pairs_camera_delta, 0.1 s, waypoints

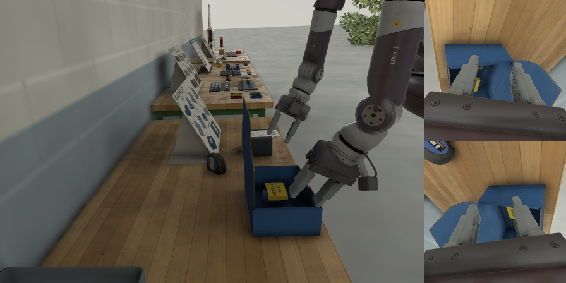R 213 -19 1062, -44 90 7, 90 44 1, 52. L 201 112 704, -41 73 55, -91 -35 -22, 52. Base. Camera 505, -4 -94 -34

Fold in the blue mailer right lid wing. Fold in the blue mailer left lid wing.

R: position x=-13 y=-9 z=+10 rotation rx=-6.8 ry=+0.4 rz=-2.2 | L: position x=-12 y=-2 z=-6 rotation rx=+6.9 ry=+0.8 rz=-2.5 | base forward=-1 left=+0 turn_left=+0.0
